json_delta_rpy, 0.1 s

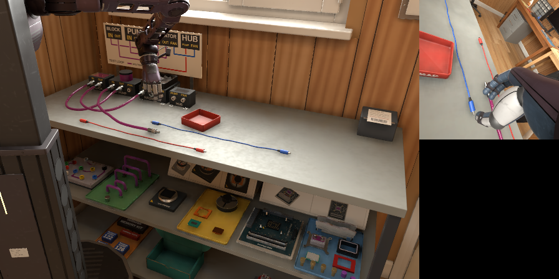R 322 -367 107, 10 1 -99, -98 -18 -10, 30, tips 13 19 104, 20 61 105, 5 61 105, -8 33 55, -18 33 50. Base. Camera -919 -447 592, 88 -8 -48, -9 -100 2

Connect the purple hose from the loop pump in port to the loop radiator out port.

{"arm": {"position": {"x": -7.2, "y": 3.1, "z": -2.3}, "rotation": {"roll": 0.2, "pitch": 0.3, "yaw": -3.8}}}
